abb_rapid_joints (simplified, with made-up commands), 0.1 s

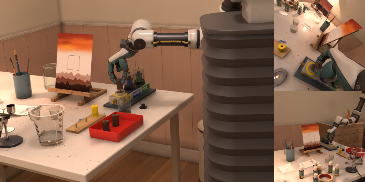R joints 2 19 91 1 -60 30, 454 -389 833, 0 0 -100, 90 -43 0, 16, tips 15 31 124, 24 62 126, 6 62 125, -10 42 56, -22 41 51. Torso joints 446. Base. Camera 205 1306 1338, 10 -95 -31, -99 -9 -6
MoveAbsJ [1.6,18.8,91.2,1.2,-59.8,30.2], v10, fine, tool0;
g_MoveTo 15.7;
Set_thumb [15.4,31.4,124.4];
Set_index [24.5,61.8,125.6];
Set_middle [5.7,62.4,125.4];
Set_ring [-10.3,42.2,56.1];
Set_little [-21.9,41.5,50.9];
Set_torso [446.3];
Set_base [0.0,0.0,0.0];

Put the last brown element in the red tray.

MoveAbsJ [1.6,21.1,97.7,3.7,-65.9,29.9], v300, fine, tool0;
g_MoveTo 1.0;
Set_thumb [18.2,60.0,112.9];
Set_index [21.1,46.8,119.8];
Set_middle [5.3,50.5,119.6];
Set_ring [-10.6,42.0,56.0];
Set_little [-21.5,41.4,51.0];
Set_base [0.0,-0.1,0.0];
